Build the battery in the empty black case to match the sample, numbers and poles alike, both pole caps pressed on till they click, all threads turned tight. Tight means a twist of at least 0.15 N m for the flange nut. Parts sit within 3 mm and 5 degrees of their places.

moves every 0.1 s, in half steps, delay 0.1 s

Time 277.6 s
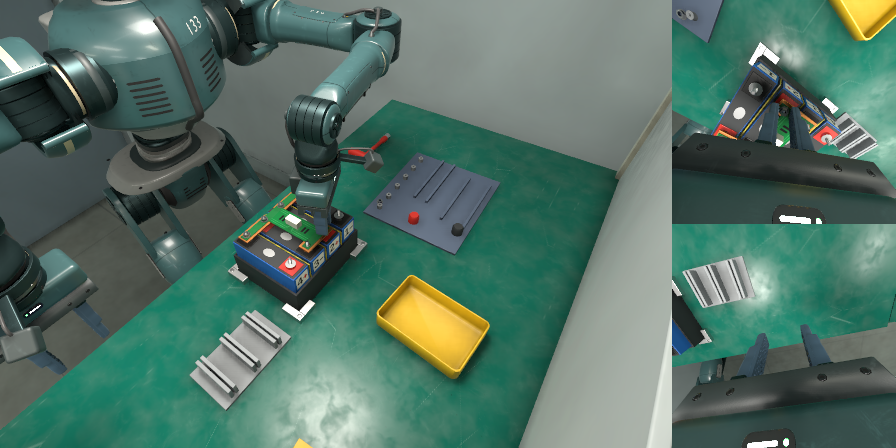C547 R417610305500600500441500419046e344569317 L489626367500600500490500401016e517573437

L500500500500388500500
L500500500500386500500
L500500500500386500500
L500500500500384500500
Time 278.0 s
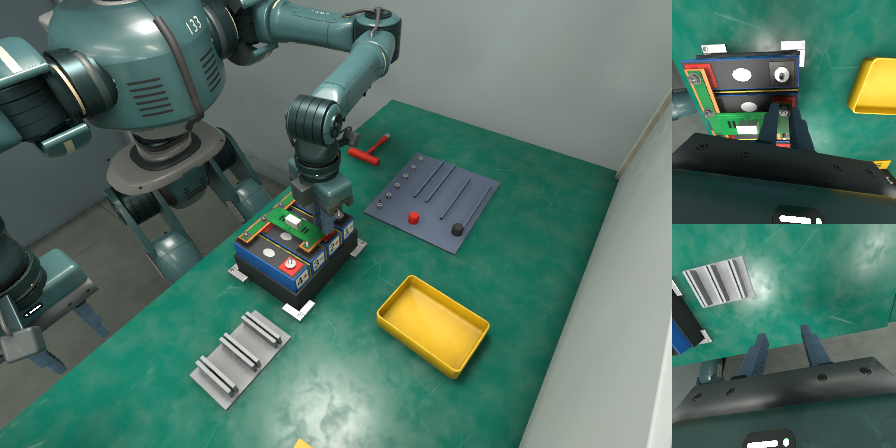C547 R417610305500600500441500419046e343569317 L489626367500600500569500428016e517573437

L500500500500388500500e500494500
L500500500500386500500
L500500500500386500500
L500500500500386500500
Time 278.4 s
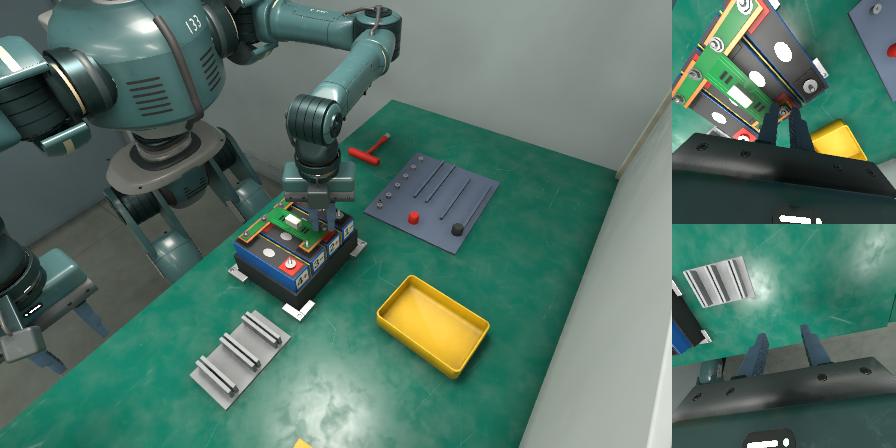C547 R417609305500600500441500419046e343568317 L489626367500600499600500507016e517573438

L500500500500386500500
L500500500500386500500
L500500500500384500500
L500500500502388500500
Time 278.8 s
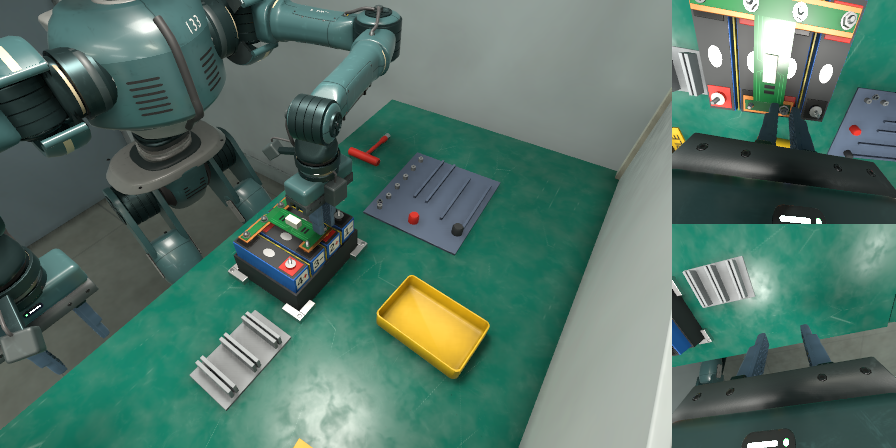C547 R417610305500600500441500419046e343568317 L490626367501600499558501581016e517573438

Re500500500 L500500500502388500500e498492498
L500500500500394500500
L500498500500434500500
L500498500500478500484
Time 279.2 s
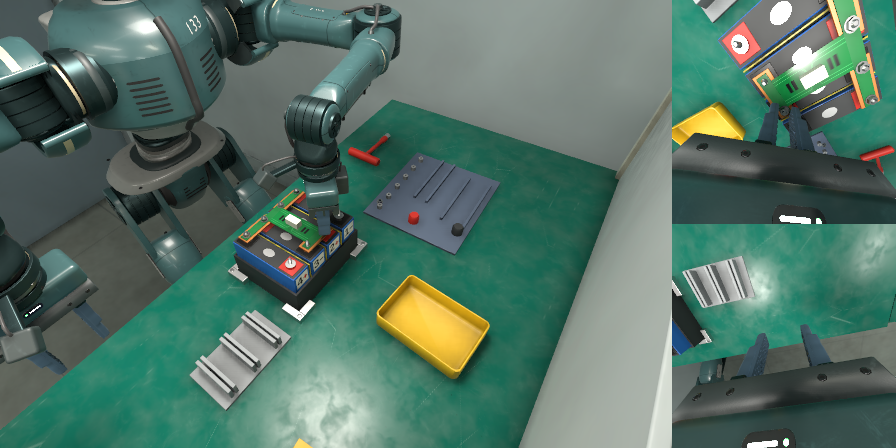C547 R417610305500600500441500419046e343568317 L489626367501600499478501597016e517572437

L500500500
hold
hold
L500500500500508500500
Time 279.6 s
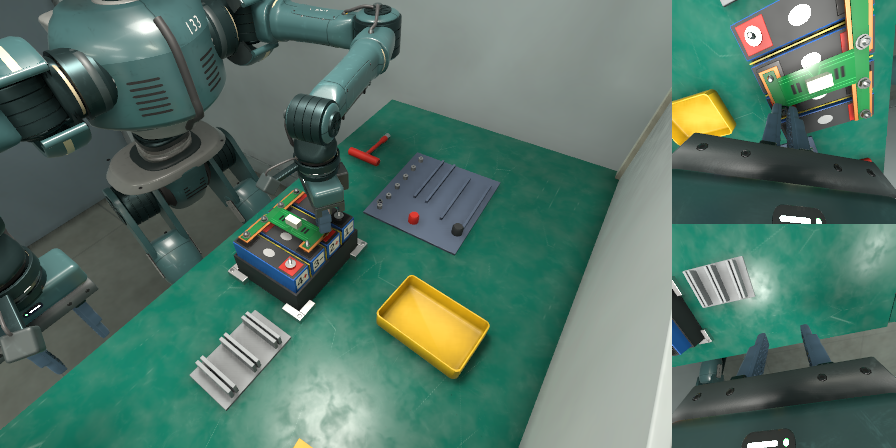C547 R417610305500600500441500419046e343568317 L489625367501600499468501595009e517572437

L500500500500548500500
L500502500500592500500
L500502500500610500500
L500502500500614500500
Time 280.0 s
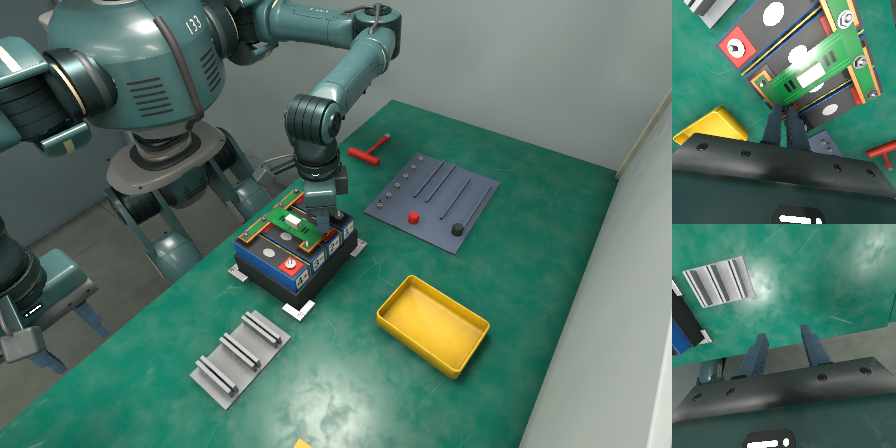C547 R417610305500600500441500419046e343568317 L489625367501600499504500600009e517572437

L500502500500614500500
L500502500500614500500
L500502500500614500500
L500502500500614502500
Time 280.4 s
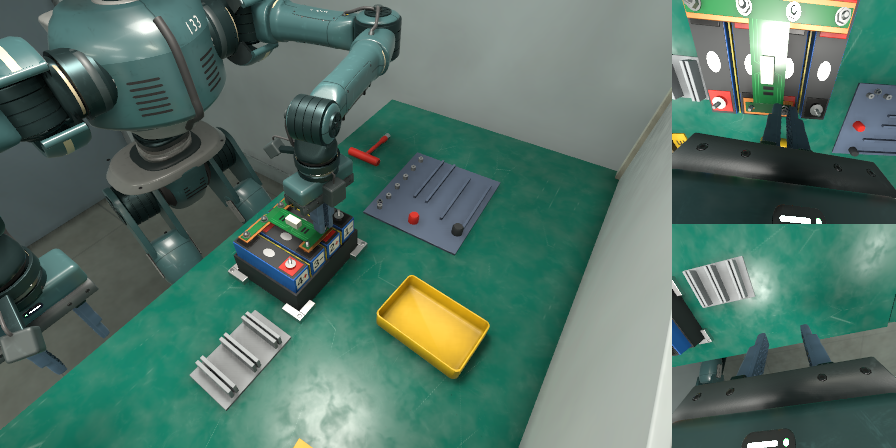C547 R417610305500600500441500419046e343568317 L489626367501600500571500570009e517572437

L500502500500616502500
L500502500500614500500
L500502500500614500500
L500502500500612500500
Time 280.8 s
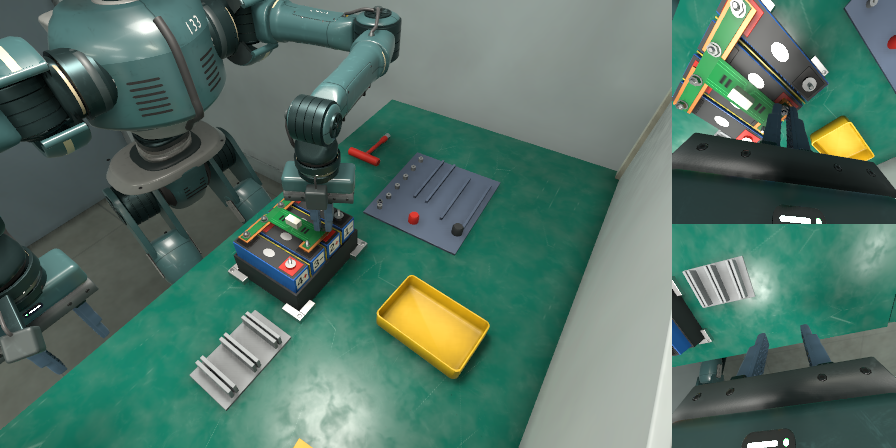C547 R417610305500600500441500419046e343568317 L489626367500600500598500479009e517573437

L502502500500614500500
L502502500500616500500
L502502500500614500500
L502502500500612500500
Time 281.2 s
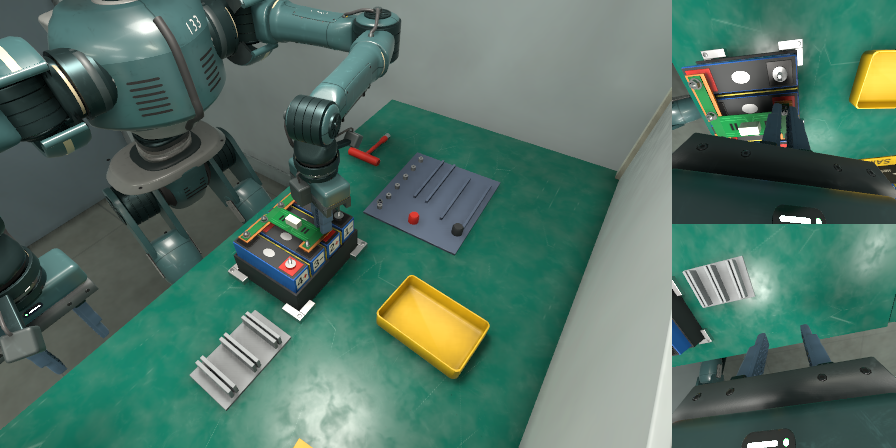C547 R417610305500600500441500419046e343568317 L489626367501600500546500411009e517573437

L502502500500614500500
L502502500500614500500
L502502500500612500500
L502502500500612500500
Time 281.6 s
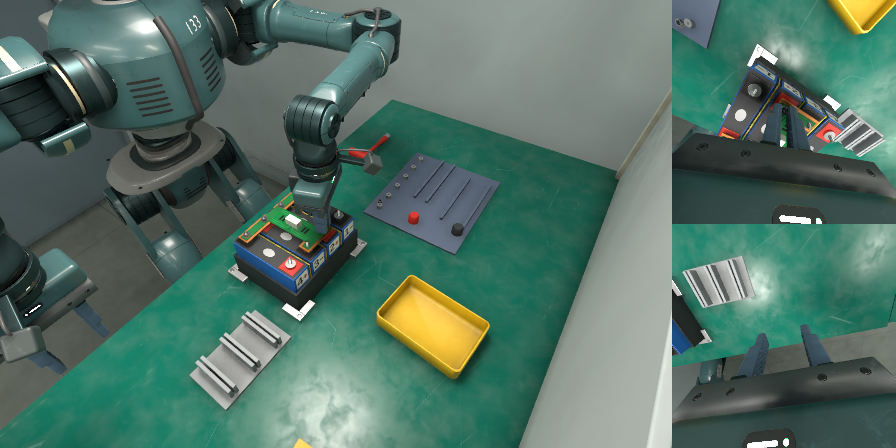C547 R417610305500600500441500419046e343568317 L489626367501600500462500407009e517573437

L502502500500614500500
L502502500500614500500
L502502500500614500500
L502502500500606500500
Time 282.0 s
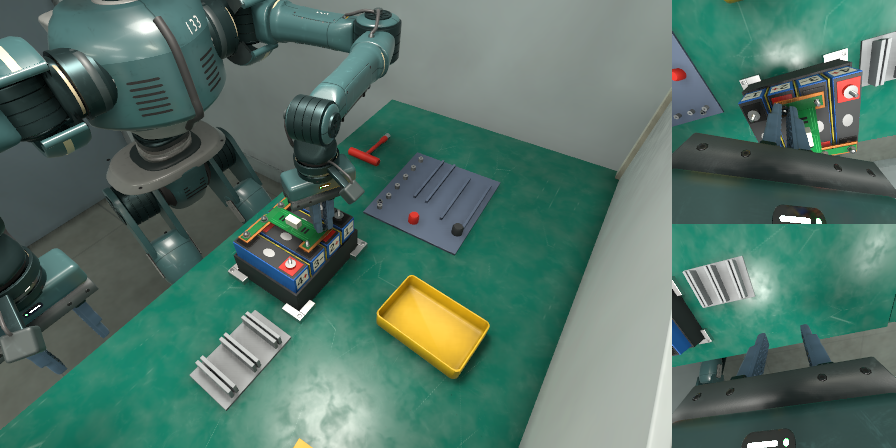C547 R417610305500600500441500419046e343568317 L489626367501600500405501469009e517574437

L502502500500564500500
L502502500500522498500
hold
hold
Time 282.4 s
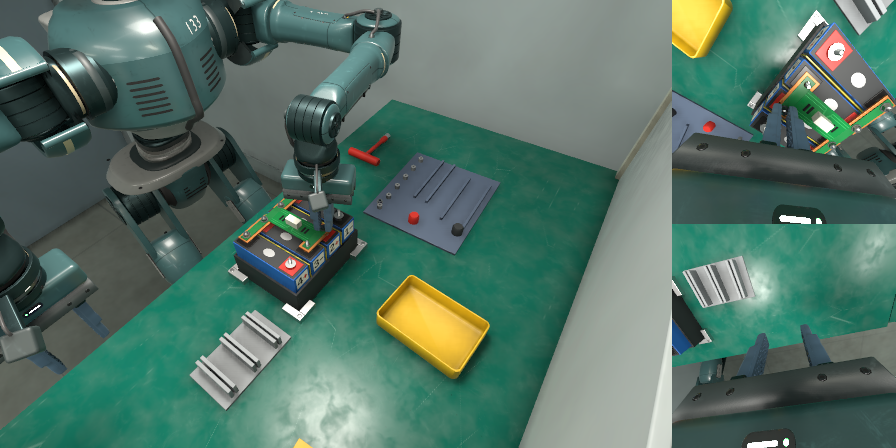C547 R417610305500600500441500419046e343568317 L489626367501600500402501519009e517574437

L502502500500500500510
L502502500500500500507
hold
hold
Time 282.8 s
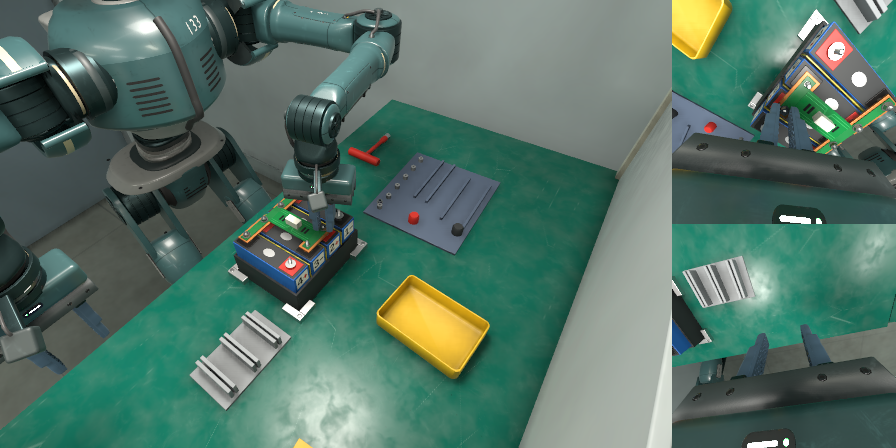C547 R417610305500600500441500419046e343568317 L490626367501600500402501520016e517574437

L498498498500472500500
L498498498500426500500
L500500500500396500500
L500500500500388500500e500494498
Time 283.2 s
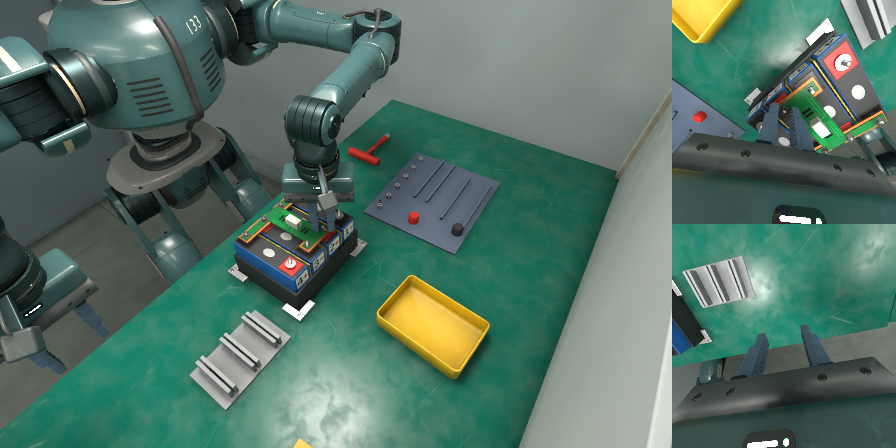C547 R417610305500600500441500419046e343568317 L489626367501600500400501494016e517574437

L500500500500388500500
L500500500500386500500
L500502500500386500500
L500500500500386500500
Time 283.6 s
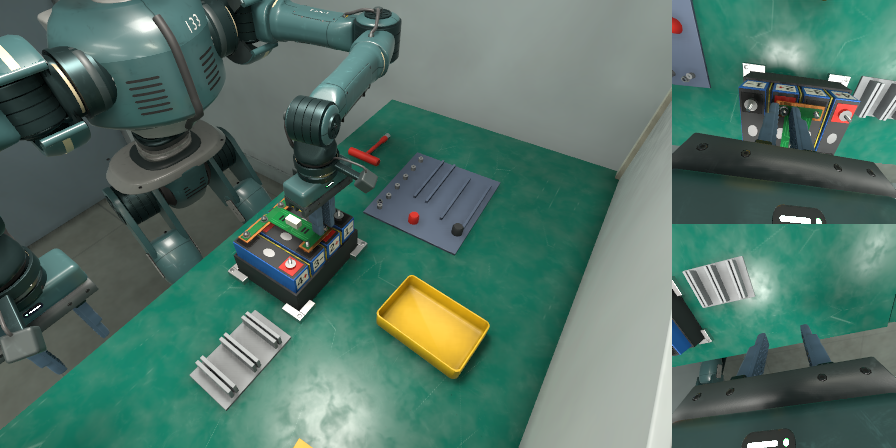C547 R417610305500600500441500419046e343568317 L489626367501600500432501427016e517573437

L500500500500386500500
L500500500500386500500
L500500500500384500500
L500500500500386500500
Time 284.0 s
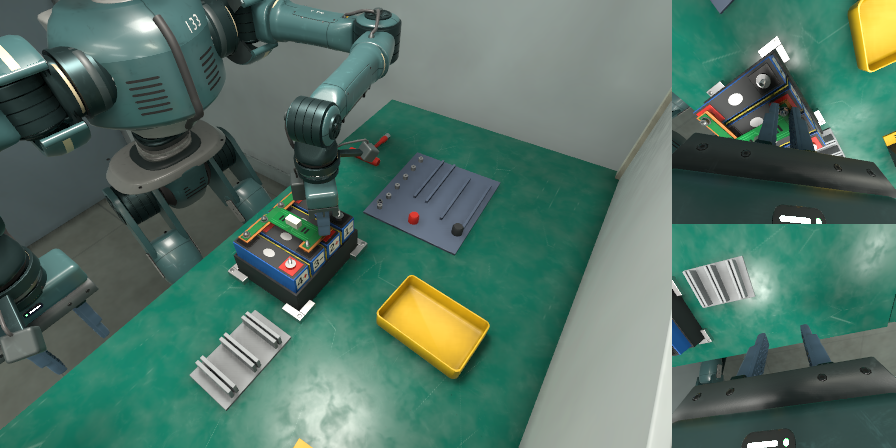C547 R417610305500600500441500419046e343568317 L489626367501600500523500403016e517574437

Re502500500 L500500500500386500500e500492502
L500500500500388500500
L500498500500386500500
L500500500500386500500
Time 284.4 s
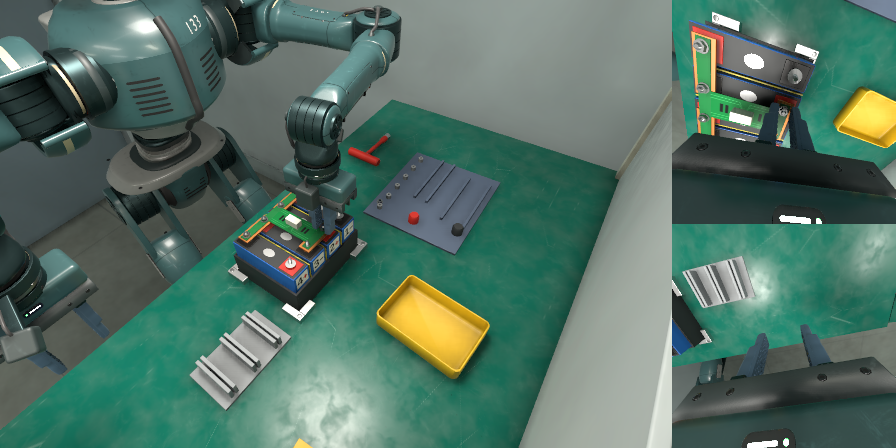C547 R417610305500600500441500419046e343568317 L489626367500600500589500455016e517573437

L500500500500388500500
L500500500500388500500
L500500500500386500500
L500500500500386500500
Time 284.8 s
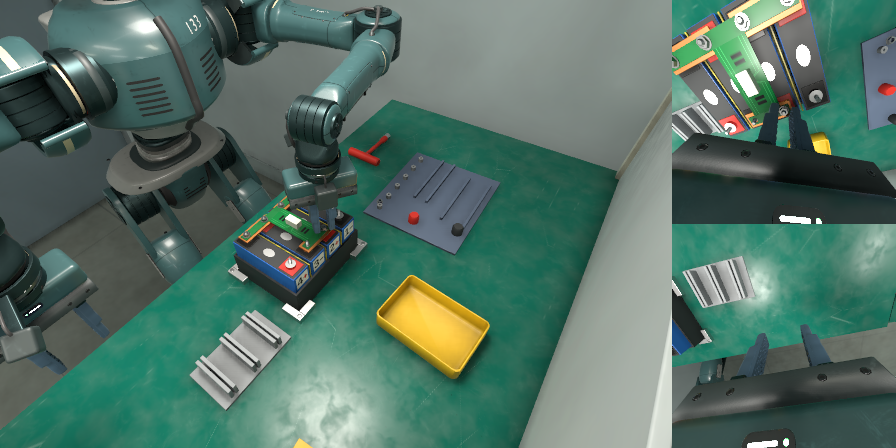C547 R417610305500600500441500419046e343568317 L489626367500600499592500540016e517573438

L500500500500386500500
L500500500500386500500
L500500500502386500500
L500500500502386500500
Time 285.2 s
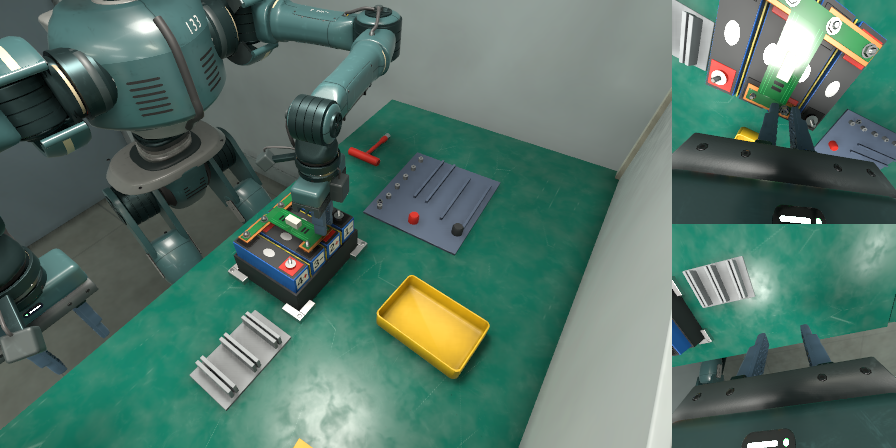C547 R417610305500600500441500419046e343568317 L490626367500600499529501596016e517573438

L500500500500412500500
L500500500500458500500
L500500500500490500484
hold
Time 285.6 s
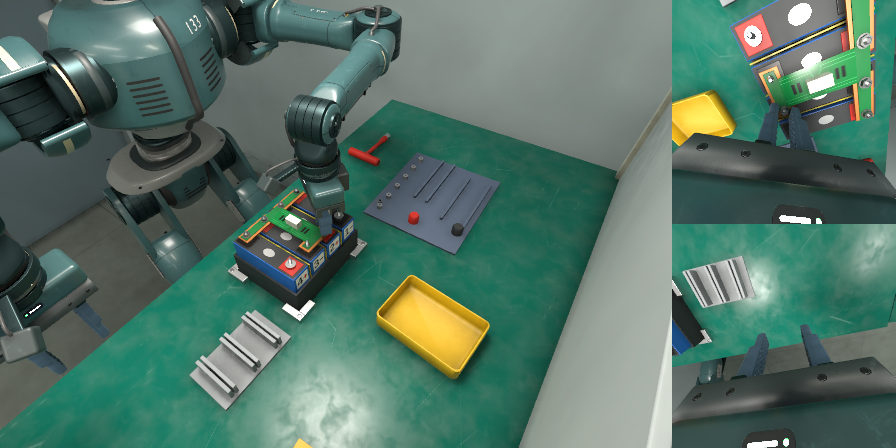C547 R417610305500600500441500419046e343568317 L490626367501600499469501595016e517573438

hold
hold
L500500500500526500500
L500500500500572500500
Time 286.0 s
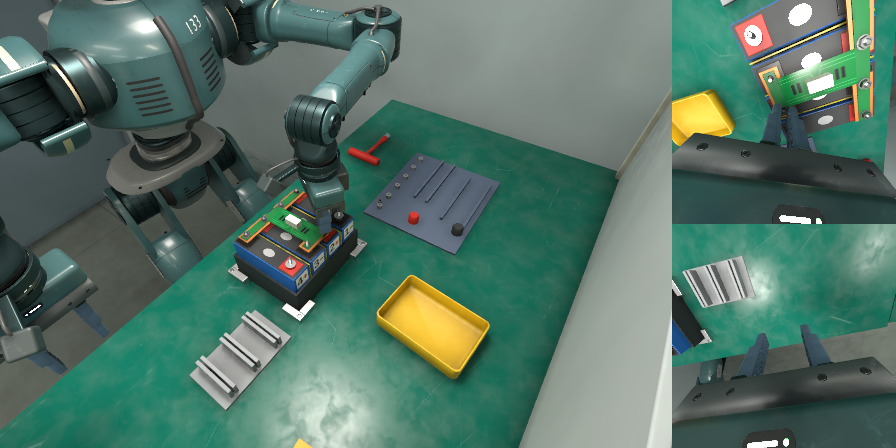C547 R417610305500600500441500419046e343568317 L489626367501600499468501595009e517573438

L500500500500604500500
L500500500500612500500
L500500500500612500500
L500500500500614500500
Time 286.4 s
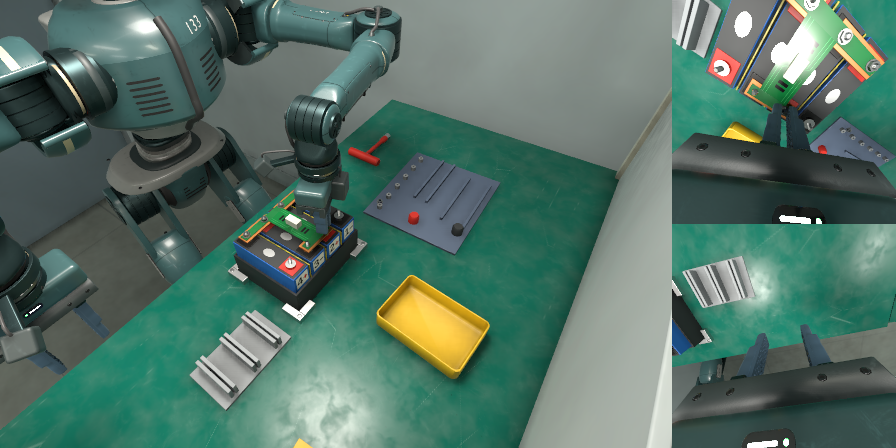C547 R417610305500600500441500419046e343568317 L489626367501600500535500594009e517573437

L500500500500614500500
L500500500500614502500
L500500500500614502500
L500500500498614500500
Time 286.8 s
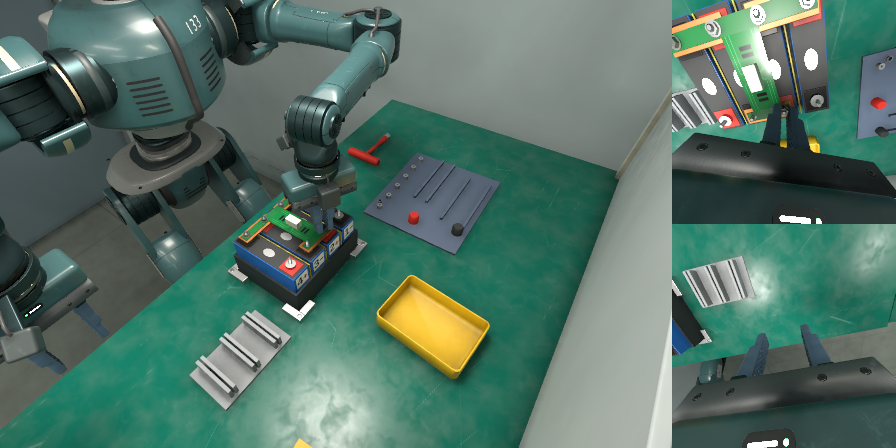C547 R417610305500600500441500419046e343568317 L489626367500600500594500534009e517573437

L500502500498612500500
L500502500500614500500
L500502500500614500500
L502502500500614500500
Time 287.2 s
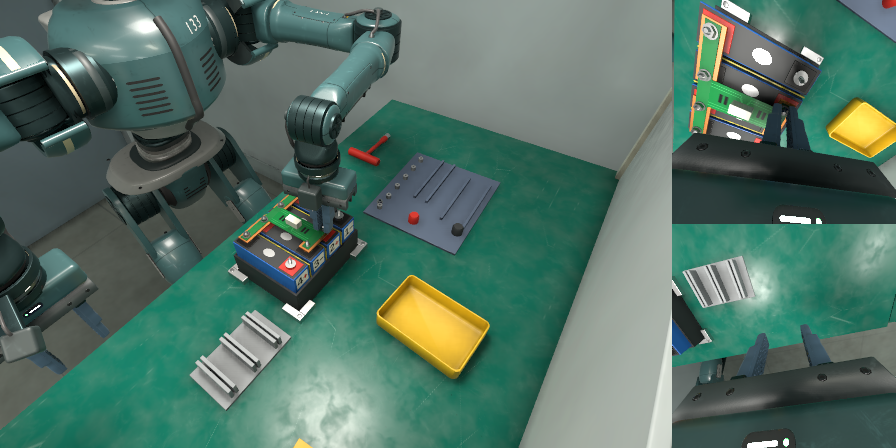C547 R417610305500600500441500419046e343568317 L489626367500600500587500450009e517574437

L502502500500614500500
L502502500500614500500
L502502500500614500500
L502502500500612500500
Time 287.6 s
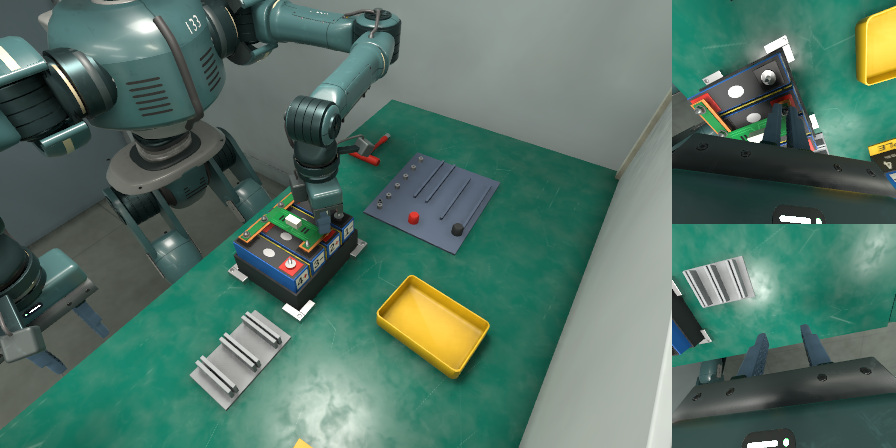C547 R417610305500600500441500419046e343568317 L489626367501600500528500404009e517574437

L502502500500614500500
L502502500500614500500
L502502500500614500500
L502502500500616498500
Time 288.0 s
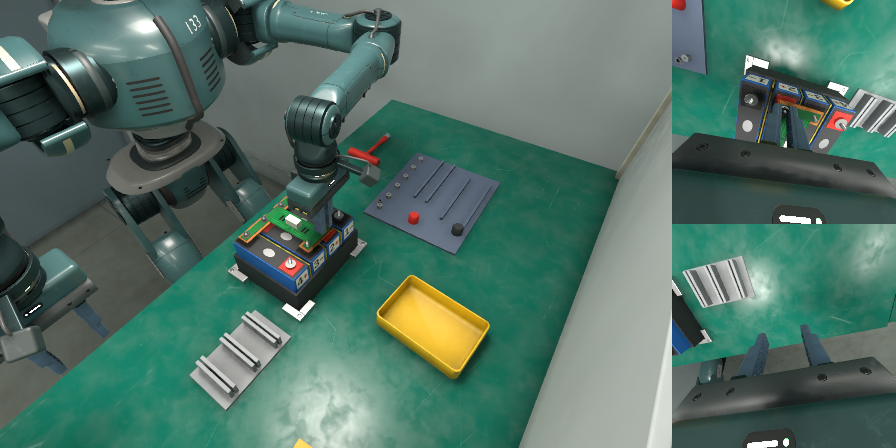C547 R417610305500600500441500419046e343568317 L489626367500600500436500423009e517574437

L502502500500616498500
L502502500500616500500
L500502500500590500500
L502502500500544498500
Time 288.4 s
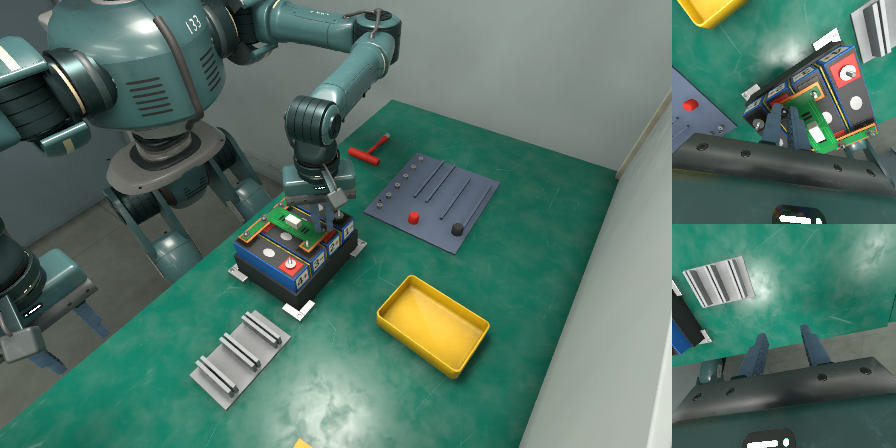C547 R417610305500600500441500419046e343568317 L489626367501600500400501499010e517574437

hold
hold
L502502500500500500510
hold
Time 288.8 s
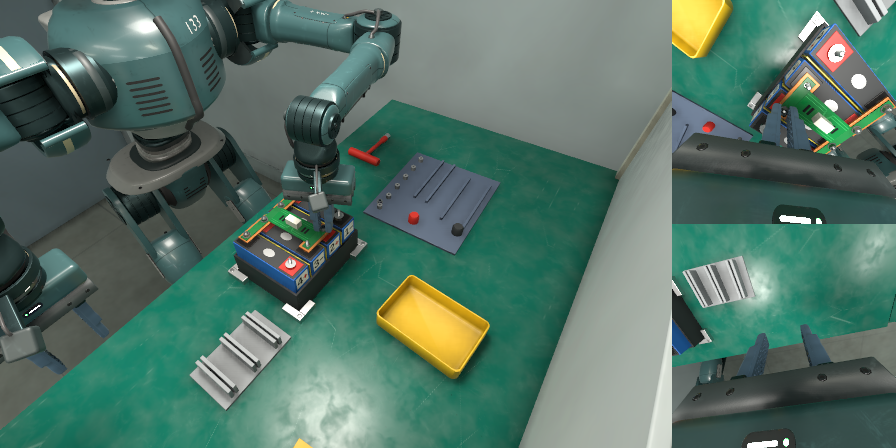C547 R417610305500600500441500419046e343568317 L489626367501600499402501518010e517574437

hold
hold
L498494502
L502472506
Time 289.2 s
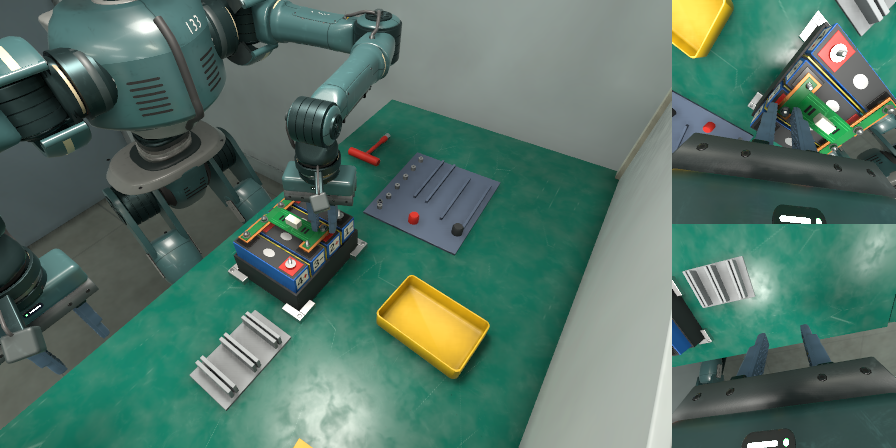C547 R417610305500600500441500419046e343568317 L490626367501600499402501518020e517574437

L509452513500496500497
L518462527502478500500
L527484538502458500500e517482537
L525500534500440500500e517490539
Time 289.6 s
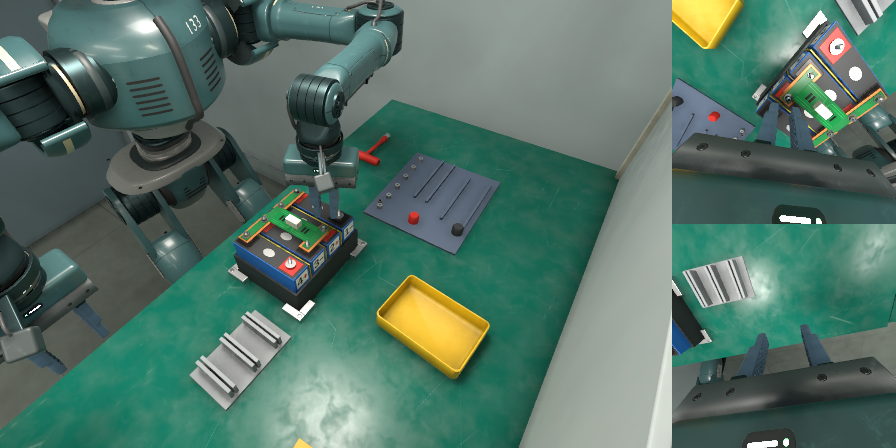C547 R417610305500600500441500419046e343568317 L492619370501600500401501511017e519570441

L518504525500428500500
L514506523502424502500
L516508525502422500500
L518510525500422500500
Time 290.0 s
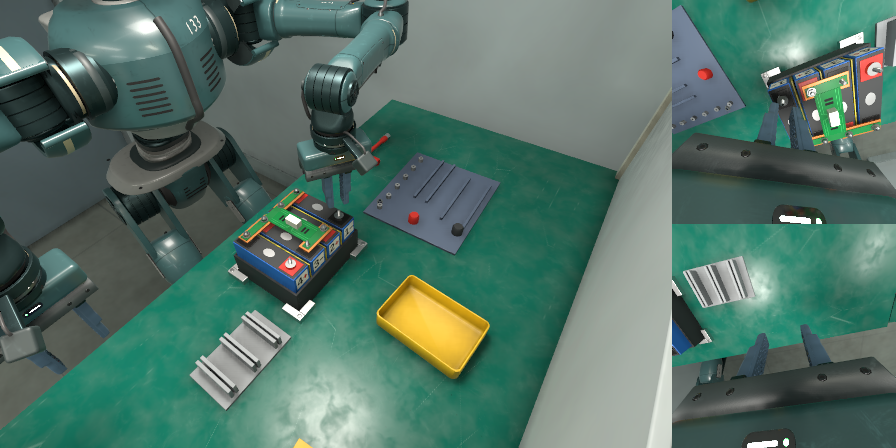C547 R417609305500600500441500419046e343568317 L496619376501600500405501468017e522569448

L518510527500422500500
L518512529500422500500
L520514528500422500500
L523516530502424500500
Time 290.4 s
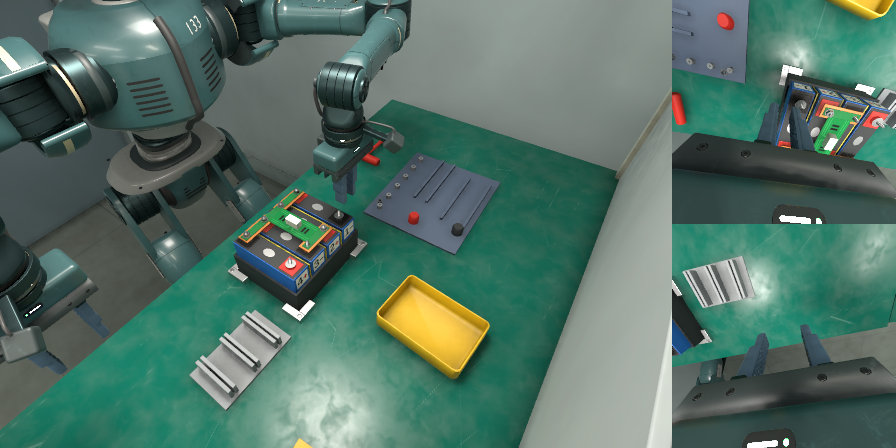C547 R417610305500600500441500419046e343568317 L500622383501600500447501415017e524571454

L523516532502424500500
L523516534500422500500
L523516532500422500500
L521518530500422500500
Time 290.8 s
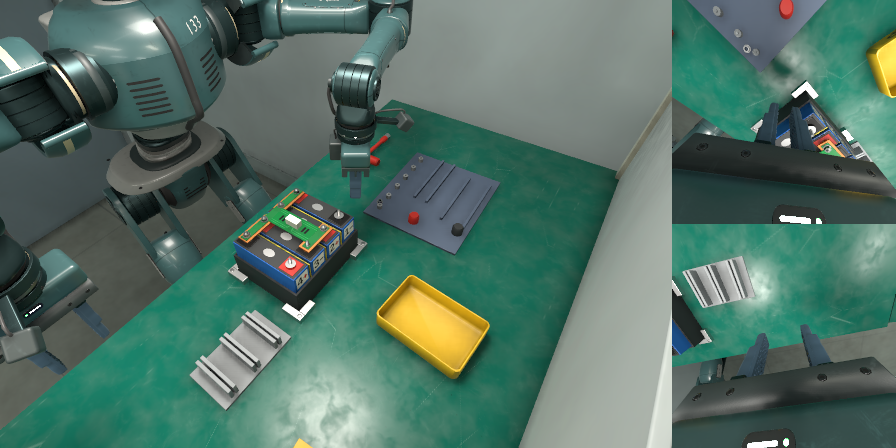C547 R417610305500600500441500419046e343568317 L505625390500600501503501400017e526573462

L520518528500424500500e505504534
L518518529500422500500e505500534
L518516527500422500500
L518516525500424500500
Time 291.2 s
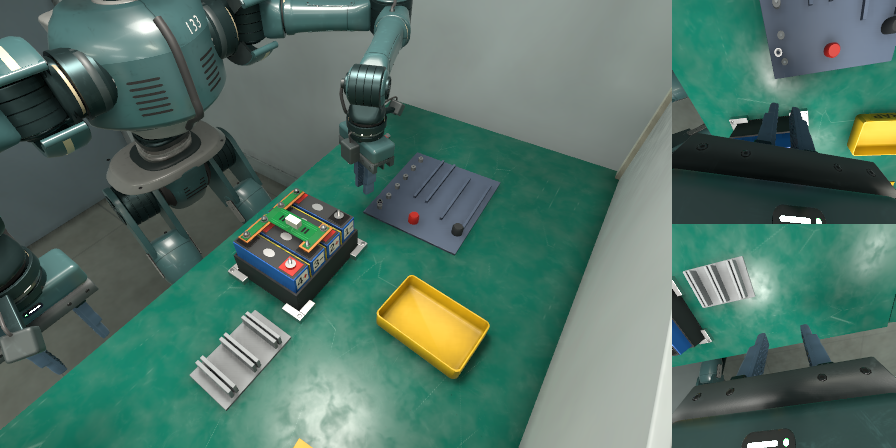C547 R417610305500600500441500419046e343568317 L510629396500600500553500415017e527574470

L516518525502424500500
L514518523502422500500
L516520521500426500500
L520532528500444500500
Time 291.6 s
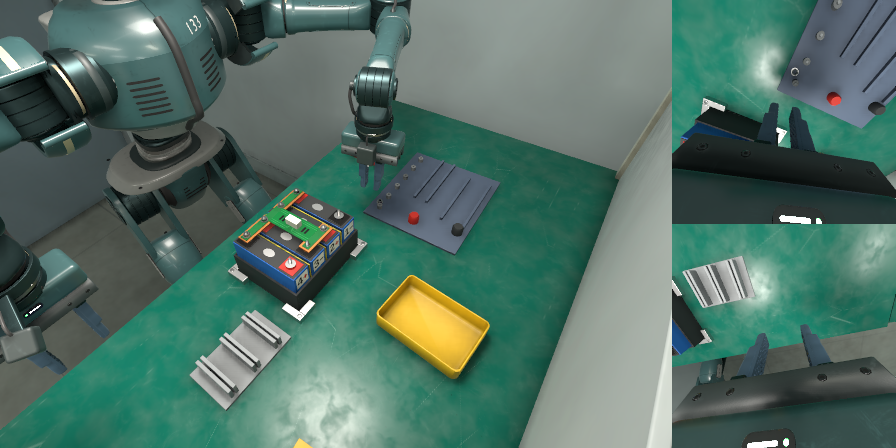C547 R417610305500600500441500419046e343568317 L514633402500600500594500467017e527576476

L525544536502464500500
L521548530502482500500
L511542517
L505526508
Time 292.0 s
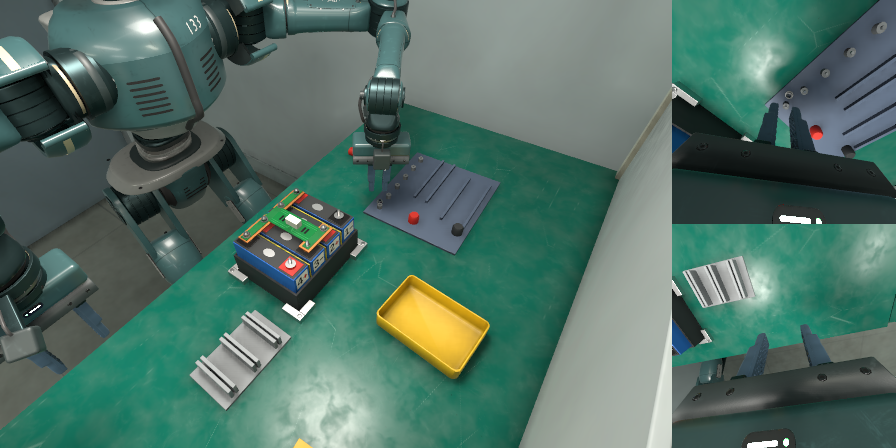C547 R417610305500600500441500419046e343568317 L518642408500600500600500497017e526579483

hold
hold
hold
L502514500498502498500
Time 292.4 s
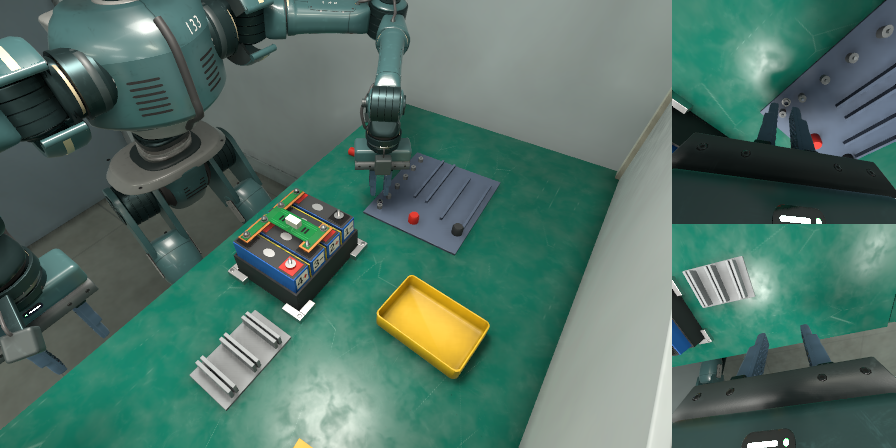C547 R417610305500600500441500419046e343568317 L519645409500600500600500497017e526581484

L504526500498504498500
L504530500
L502526500e500506496
L500516500e500502496
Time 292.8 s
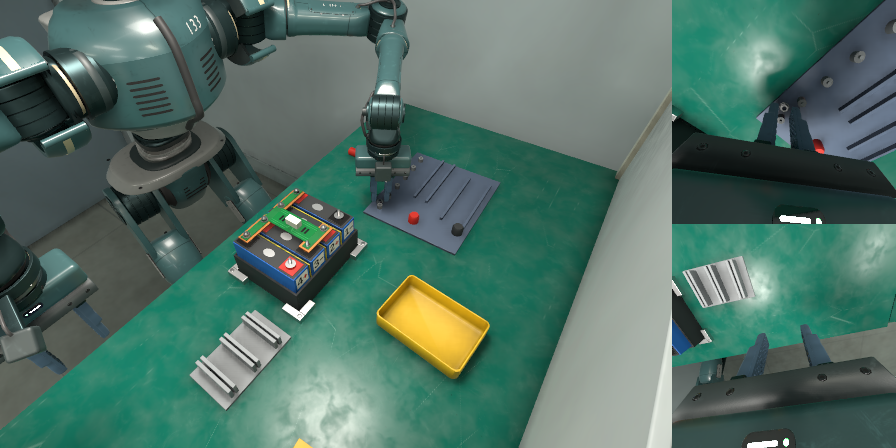C547 R417610305500600500441500419046e343568317 L520651409500600500600500495017e526582484

Re504506498 L500506498e502496496
Le500500500
L500500500
hold
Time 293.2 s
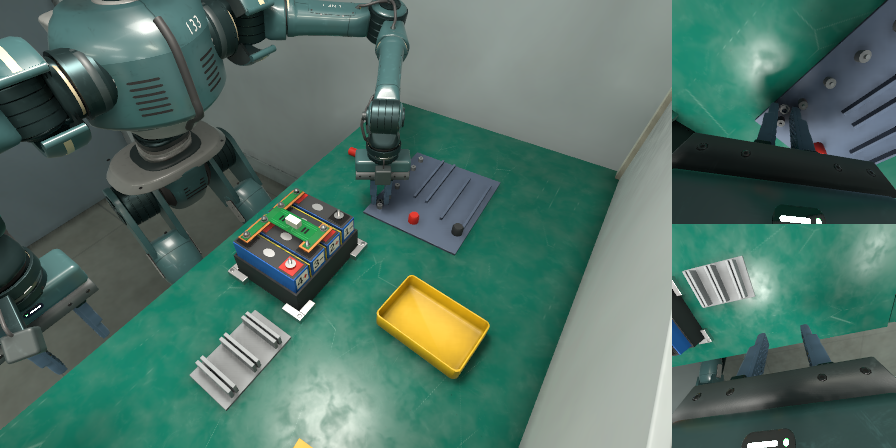C547 R417609305500600500441500419046e344569317 L520652409500600500600500495017e526583483

L500502500500500500483
hold
L500500500
hold
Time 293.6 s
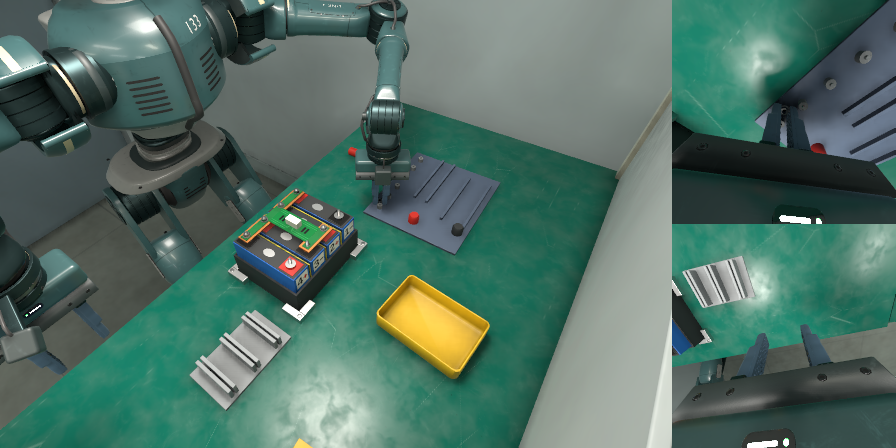C547 R417610305500600500441500419046e343568317 L520652409500600500600500495010e526583483

hold
hold
L498470498
L495440492
L484418475
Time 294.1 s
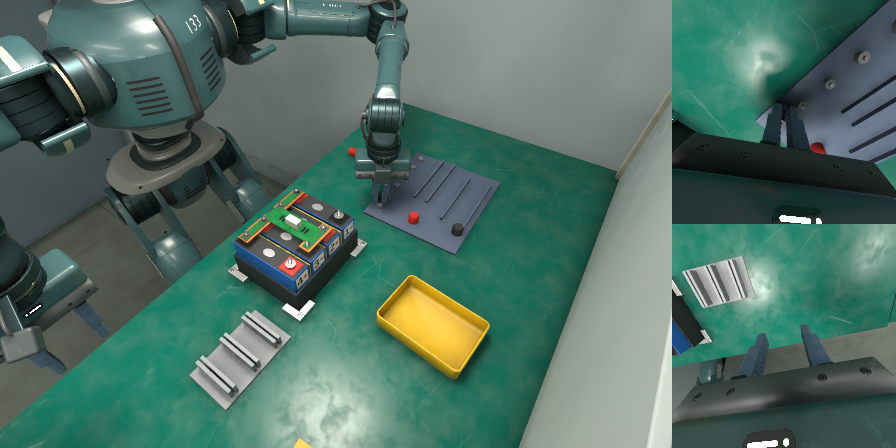C547 R417610305500600500441500419046e343568317 L520652409500600500600500495009e526582484

L471412460502496500500
L468430457502470500500e504468453
L473454460500442502500
L473468462500428502500
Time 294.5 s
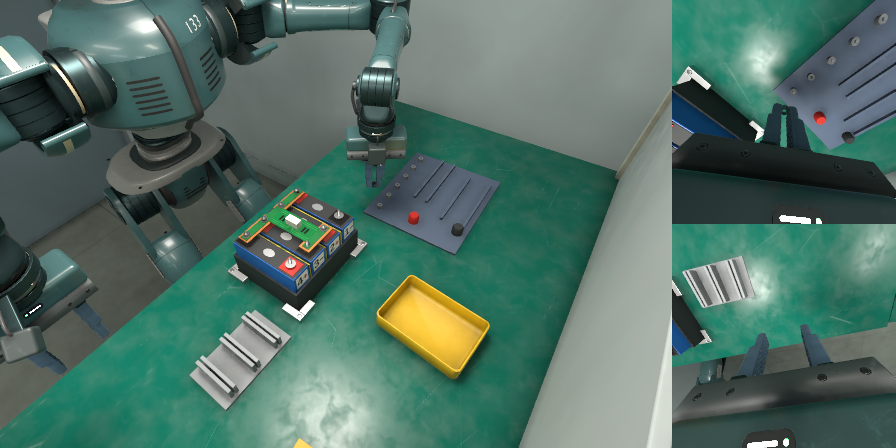C547 R417610305500600500441500419046e343569317 L515634403501600500600499499009e527575476

L471472460500426500500
L466474455500426500500
L466476453500424500500
L463478447500424500500
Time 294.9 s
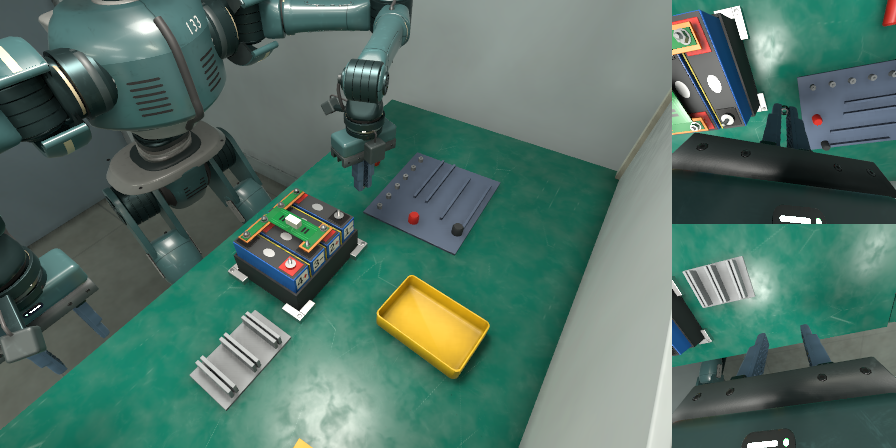C547 R417610305500600500441500419046e344569317 L508626393500600500582500557009e526573466

L461480445500424500500
L459482445500424500500e483480439
L459484445500424500500
L461486447500424500500
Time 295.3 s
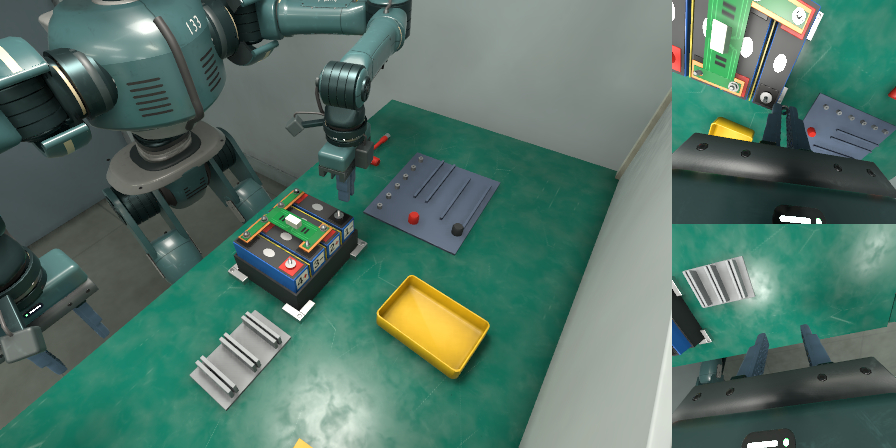C547 R417610305500600500441500419046e344569317 L499621381500600500537500593009e523570453

L466488451500424500500
L468488457500424500500
L471490460500426500500
L470492458500434500500
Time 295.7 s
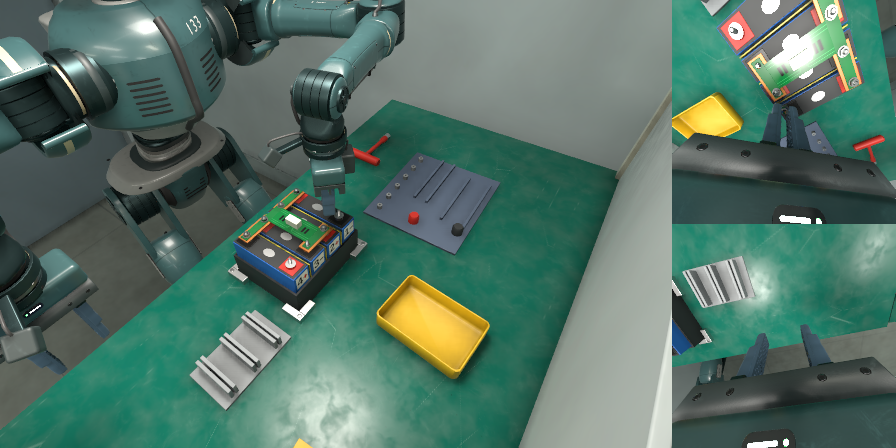C547 R417610305500600500441500419046e344569317 L491618370500600500480500598009e518567440

L468494457500446500500
L471502460500468500500
L475508466
L484508479
